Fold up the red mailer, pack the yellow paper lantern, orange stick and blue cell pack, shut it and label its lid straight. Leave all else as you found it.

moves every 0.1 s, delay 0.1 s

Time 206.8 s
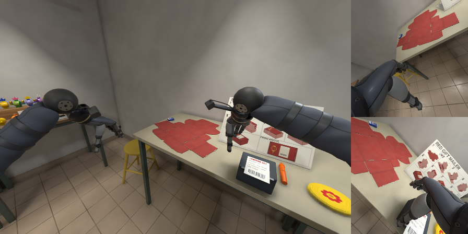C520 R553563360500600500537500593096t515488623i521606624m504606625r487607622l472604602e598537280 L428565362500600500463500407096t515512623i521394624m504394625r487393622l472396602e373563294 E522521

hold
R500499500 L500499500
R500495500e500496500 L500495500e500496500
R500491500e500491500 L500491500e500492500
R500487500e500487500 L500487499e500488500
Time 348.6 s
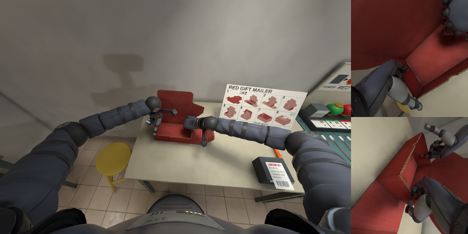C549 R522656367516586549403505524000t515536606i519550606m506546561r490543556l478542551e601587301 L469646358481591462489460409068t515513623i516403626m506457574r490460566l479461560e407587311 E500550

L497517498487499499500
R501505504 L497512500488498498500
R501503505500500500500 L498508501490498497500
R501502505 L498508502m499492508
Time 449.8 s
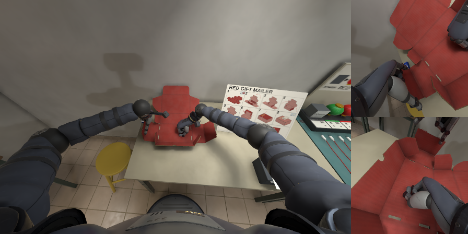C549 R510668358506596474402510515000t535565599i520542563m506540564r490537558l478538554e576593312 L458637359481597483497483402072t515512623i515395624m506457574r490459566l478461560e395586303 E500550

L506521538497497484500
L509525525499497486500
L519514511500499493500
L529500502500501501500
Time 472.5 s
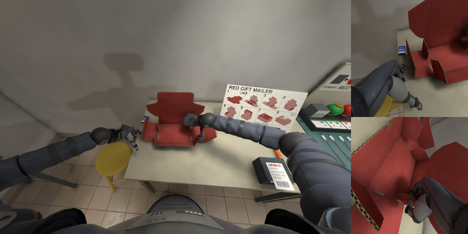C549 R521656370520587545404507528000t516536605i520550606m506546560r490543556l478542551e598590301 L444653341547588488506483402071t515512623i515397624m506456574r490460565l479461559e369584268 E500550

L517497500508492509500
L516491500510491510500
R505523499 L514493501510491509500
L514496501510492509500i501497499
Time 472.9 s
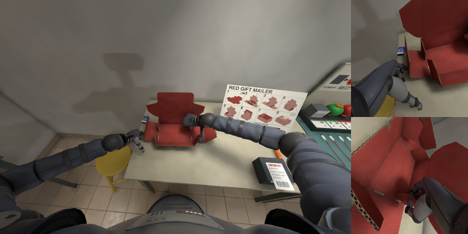C549 R521656370520587545404507528000t516536605i520550606m506546560r490543556l478542551e598590301 L450654340537593502517495402071t515512623i515396624m506456574r490460565l479461559e373592268 E500550

L514497501509492510500
L514498502507491510500i501497499
L515499502506491509500
L516499502505490509500
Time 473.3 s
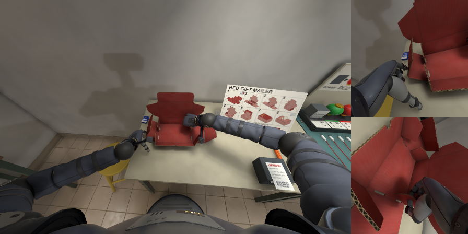C549 R522656370520587545404507528000t516536605i520550606m506546560r490543556l478542551e598590301 L455652340523595519529512405072t515512623i515395624m506456574r490460565l479461559e381603269 E500550

L516499503504490510500i501498499e531523513
L517500506503489511500e536522518
L518499511502488511500
L515499518499493508500
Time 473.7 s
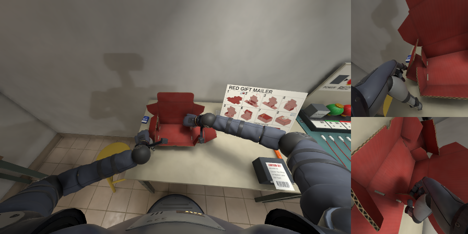C549 R522656370520587545404507528000t516536605i520550606m506546560r490543556l478542551e598590301 L461650341505596529542524413072t515512623i515395624m506456574r490460565l479461559e395613274 E500550

L510499524497499505500
L507499527495503502500
L506499527495505501500i502496499
L506498524496507500500t503498501
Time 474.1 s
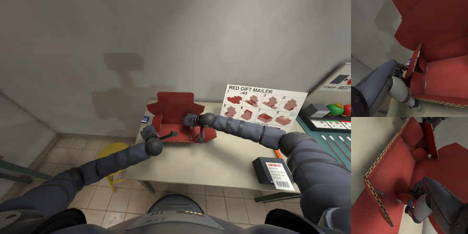C549 R522656370520587545404507528000t516536605i520550606m506546560r490543556l478542551e598590301 L465648348496596527545526414072t513513622i514396624m506456574r490460565l479461559e405616282 E500550

L507498520497509500500i502496499
L507498514499510500500
L508500508501510501500i503500500e493493504
L508502505502508501500i503502501
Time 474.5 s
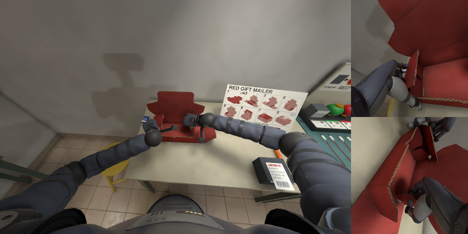C549 R522656370520587545404507528000t516536605i520550606m506546560r490543556l478542551e598590301 L468646355498597525535524409074t515513623i514391622m506456574r490460565l479461559e405613285 E500550

L508502504502506501500i503503501
Lt502498501
L503504503499502500500i502501501
Li501500500
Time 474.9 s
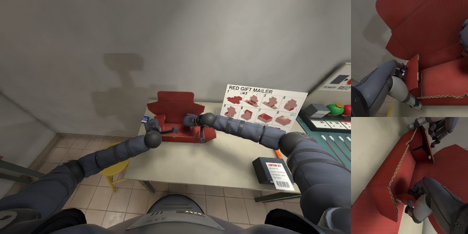C549 R522656370520587545404507528000t516536605i520550606m506546560r490543556l478542551e598590301 L470645355499596529527528408072t515512623i516394624m506456574r490460565l479461559e403612286 E500550

Li501500500
Li500501500
Lt501500500
hold
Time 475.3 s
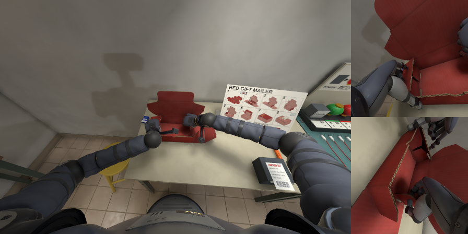C549 R522656370520587545404507528000t516536605i520550606m506546560r490543556l478542551e598590301 L470646355500596528526527407071t516511623i517394624m506456574r490460565l479461559e403612286 E500550

hold
Li499500500
hold
hold
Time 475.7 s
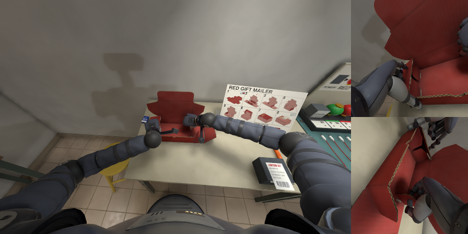C549 R522656370520587545404507528000t516536605i520550606m506546560r490543556l478542551e598590301 L470646355500596528526527407072t516512623i516394623m506456574r490460565l479461559e403612286 E500550

hold
Lt500499500i500501501
Lt499500500
hold
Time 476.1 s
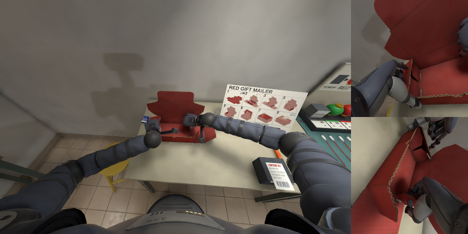C549 R522656370520587545404507528000t516536605i520550606m506546560r490543556l478542551e598590301 L470646355499596528526527407072t516512623i515394623m506456574r490460565l479461559e403612286 E500550

Li500501500
L497502503501498500500t501499500
L490501502505493499500
L482501499505491496500i500497499
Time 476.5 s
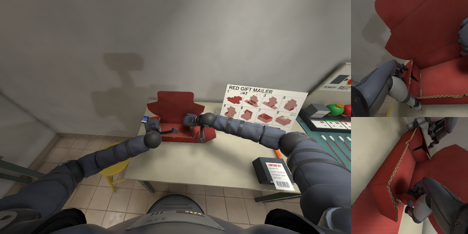C549 R522656370520587545404507528000t516536605i520550606m506546560r490543556l478542551e598590301 L470646355499596529527528408071t515513623i515398625m506456574r490460565l479461559e403612286 E500550

L477501496502492493500t500499500
L475502494498496491500t500498500
L477505493495501490500i500497499e469486484
L479506494493505490500t499499500
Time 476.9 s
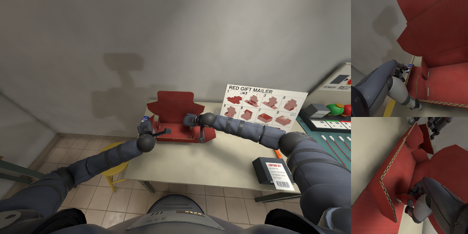C549 R521656370520587545404507528000t516536605i520550606m506546560r490543556l478542551e598590301 L461645352505594532539528412071t516512623i515397625m506456574r490460565l479461559e396612278 E500550

L481506494493506490500t499501500
L482508494492507490500
L484510495491508489500
L485512496490508489500
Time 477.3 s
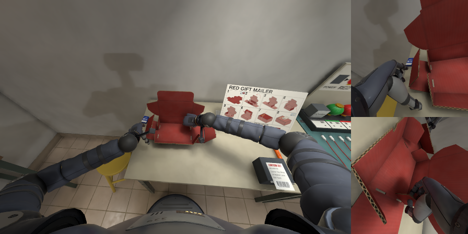C549 R522656370520587545404507528000t516536605i520550606m506546560r490543556l478542551e598590301 L453648348522595521535513407071t515512623i515395624m506456574r490460565l479461559e382603271 E500550

L485514495490508489500
L488510498492506491500
L494505501
hold
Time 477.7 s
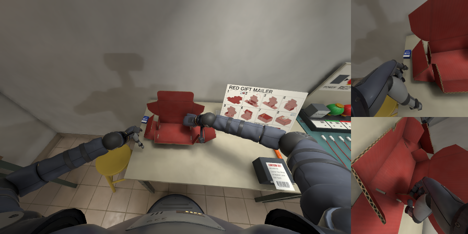C549 R522656370520587545404507528000t516536605i520550606m506546560r490543556l478542551e598590301 L447652344539592505525495403071t515512623i515395624m506456574r490460565l479461559e374593267 E500550

hold
hold
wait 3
L501501502
hold
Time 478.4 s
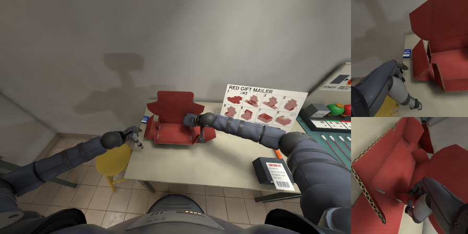C549 R521656370520587545404507528000t516536605i520550606m506546560r490543556l478542551e598590301 L447652344539592505524495403071t515512623i515395624m506456574r490460565l479461559e373593267 E500550

hold
hold
hold
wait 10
L510509503496498498500
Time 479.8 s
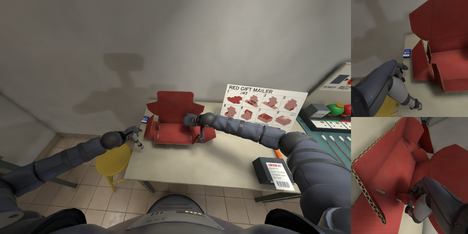C549 R521656370520587545404507528000t516536605i520550606m506546560r490543556l478542551e598590301 L447652344539592505524495403071t515512623i515395624m506456574r490460565l479461559e373593266 E500550

L518514502493494497500
L518508502496492500500
L514499502500491504500
L512495501501490505500
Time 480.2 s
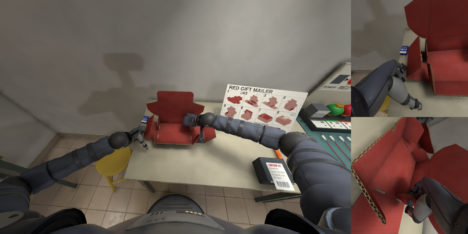C549 R521656370520587545404507528000t516536605i520550606m506546560r490543556l478542551e598590301 L453655344540592504533489406071t515512623i515395624m506456574r490460565l479461559e378599269 E500550

L511495501502490505500i500499500
L511497502501490506500
L511498503500490506500e519513513
L512497503501491506500
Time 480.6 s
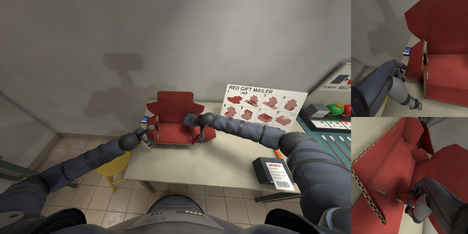C549 R521656370520587545404507528000t516536605i520550606m506546560r490543556l478542551e598590301 L457652343531594511548495412072t515512623i515394623m506456574r490460565l479461559e385606272 E500550

L511497504501491506500
L511497511499494507500
L510497519497499507500
L509497523497503506500
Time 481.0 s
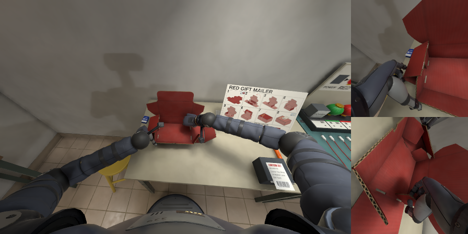C549 R522656370520587545404507528000t515536605i520550606m506546560r490543556l478542551e598590301 L461650346520597515557500418073t514512622i515394623m506456574r490460565l479461559e395611278 E500550

L508497525497506506500i501501501
L508497523497508507500t502500501
L508498520499509508500
L509499515500511508500
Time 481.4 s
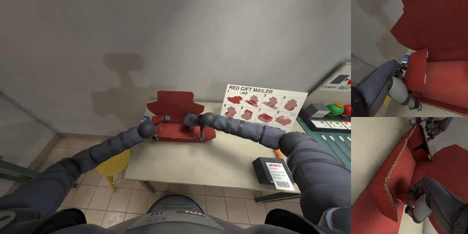C549 R522656370520587545404507528000t515536605i520550606m506546560r490543556l478542551e598590301 L464648355511599510549503413072t514513622i515396624m506456574r490460565l479461559e401609287 E500550

L509500511501514508500t503498501i502499500e501491511
L509500508502514506500i502498500
L510501506502512503500t503497500
R504523497 L510502504501511501500t502498500i503498500
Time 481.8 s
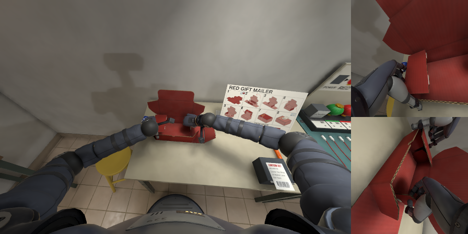C549 R522656370520587545404507528000t515535606i520550606m506546560r490543556l478542551e598590301 L467647358502599511532509406072t515513623i513395624m506456574r490460565l479461559e402606292 E500550

L510502504501510500500
L510502504500507500500t503499500i507499501
Li508501501
Lt503498500i509502502
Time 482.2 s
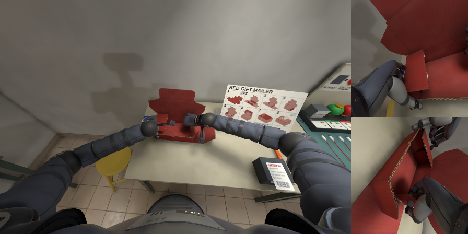C549 R522656371520587545404507529000t515535606i520550606m506546560r490543556l478542551e599590301 L468647359502599512523511403072t517511623i510392622m506456574r490460565l479461559e401605292 E500550

Lt502497500i510503502
Li511502502
Lt501498501i512503502
Lt501498501i511503502
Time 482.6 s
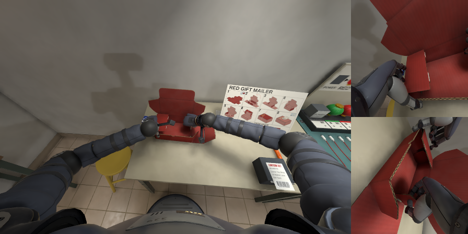C549 R522656371520587545404507529000t515535606i520550606m506546560r490543556l478542551e599590301 L468647359502599512523512403070t518509622i512394623m506456574r490460565l479461559e401605292 E500550

Lt499498501i511503502
Lt499497501
Lt498498500
hold
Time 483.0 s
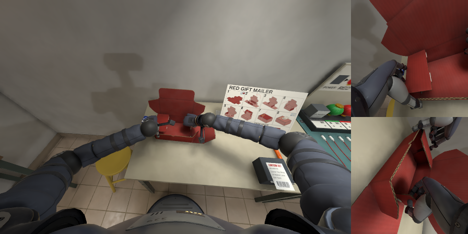C549 R522656371520587545404507529000t515535606i520550606m506546560r490543556l478542551e599590301 L468647359502599512523512403069t517509623i516395624m506456574r490460565l479461559e401605292 E500550

hold
hold
Lt499498500
hold
Li508501501
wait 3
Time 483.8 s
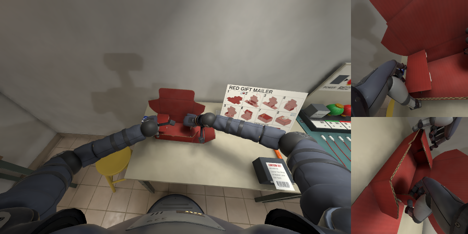C549 R522656371520587545404507529000t515535606i520550606m506546560r490543556l478542551e599590301 L468647359502599512523512403068t516508623i516394624m506456574r490460565l479461559e401605292 E500550

hold
hold
hold
Li508503502
hold
hold
hold
hold
Li507504502
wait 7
Li507505502
hold
hold
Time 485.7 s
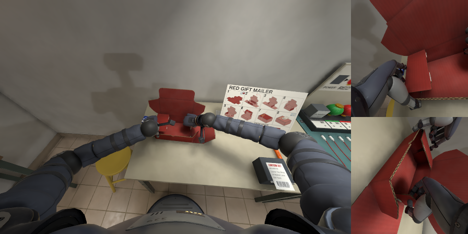C549 R522656371520587545404507529000t515535606i520550606m506546560r490543556l478542551e599590301 L468647359502599512523512403068t515508623i515394624m506456574r490460565l479461559e401605292 E500550

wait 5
Li506505502
hold
Lt500499500
Lt501499501
hold
hold
hold
hold
Li506506502
Lt501499500i506507502
Li506508503
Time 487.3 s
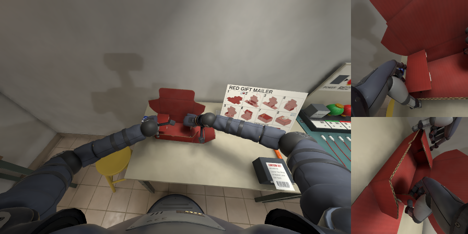C549 R522656371520587545404507529000t515535606i520550606m506546560r490543556l478542551e599590301 L468647359502599512523511403068t516508623i515395623m506456574r490460565l479461559e401605292 E500550

Li506509503
Lt500499500i506510503
Lt500499500i506511503
Li505512503
Li505512503
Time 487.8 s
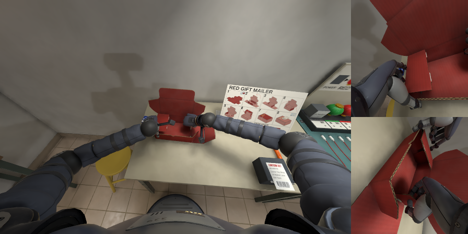C549 R522656370520587545404507529000t515535606i520550606m506546560r490543556l478542551e599590301 L468647359502599512523512403067t516508623i516396624m506456574r490460565l479461559e401605292 E500550

hold
L507503500
hold
hold
Lt501499500
Li506511503
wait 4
L505500501504504500500
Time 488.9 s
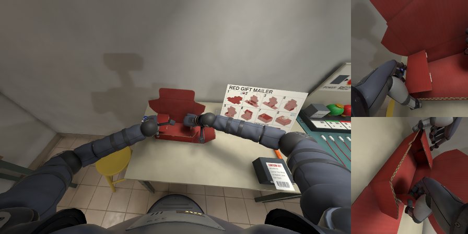C549 R522656370520587545404507529000t515535606i520550606m506546560r490543556l478542551e599590301 L468647359502599513523512403067t517508623i515397624m506456574r490460565l479461559e401605292 E500550

L504498502509505501500
L506499502509506502500i505510503
L508501503507506501500
L511502504504508500500i504508502
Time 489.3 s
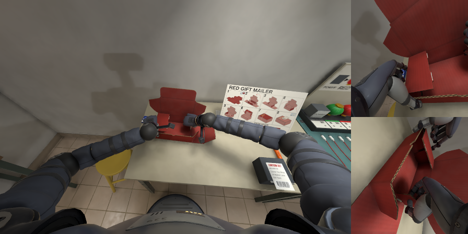C549 R522656370520587545404507529000t515535606i520550606m506546560r490543556l478542551e599590301 L468645360500597523519522404065t517509623i516401625m506456574r490460565l479461559e400606290 E500550

L513503504502511500500
L514504504499512500500
L514504504497512499500i505503501e497493506
L517504504496511499500e499492508
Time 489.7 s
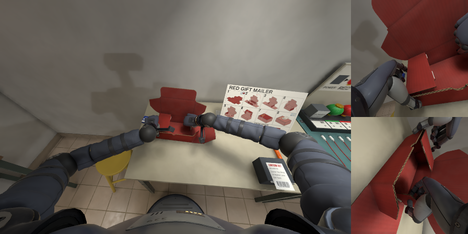C549 R523656371520587545405507529000t515535606i520550606m506546560r490543556l478542551e599590301 L470646361502597526509525404063t516509623i513404626m506456574r490460565l479461559e399605290 E500550

Rt505523485i504485489 L517506503494510501500i509504502
L516505501t500501501i510504502
Lt499503501i511505502
R501523496 Lt498503500i512506502
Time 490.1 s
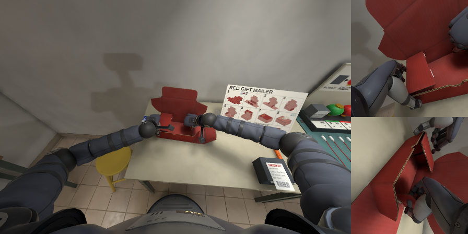C549 R523657371521587544405508529000t516534607i520549606m506546560r490543556l478542551e599590301 L472646362502598521502521402064t517508623i511401625m506456574r490460565l479461559e398602293 E500550

L514503499498506499500t499503500i513506503
Li513507503
Li514508503
Li515508503
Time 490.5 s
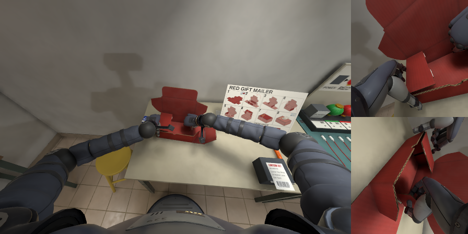C549 R523657371521587544405508529000t516534607i520549606m506546560r490543556l478542551e599590301 L472646362502598521502521402069t515512623i511400625m506456574r490460565l479461559e398602293 E500550

Li516508503
Li516508503
Li517508503
Li518508503
hold
Li519508502
hold
